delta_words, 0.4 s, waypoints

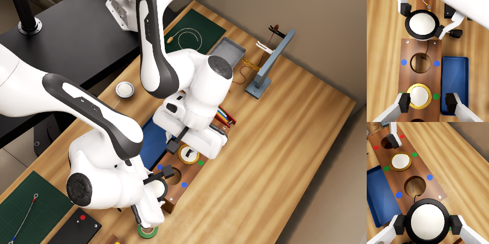R 46 1039 305, 59 77 25, 39 0 -92, 64. L 111 1017 420, -24 90 -37, -84 0 55, 52. Camera 1221, 11 89 44, 99 -12 0

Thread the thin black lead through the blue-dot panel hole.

R right 6 up 8 away 14 ccw 2 close 10 L up 80 away 60 tipaway 0 open 25
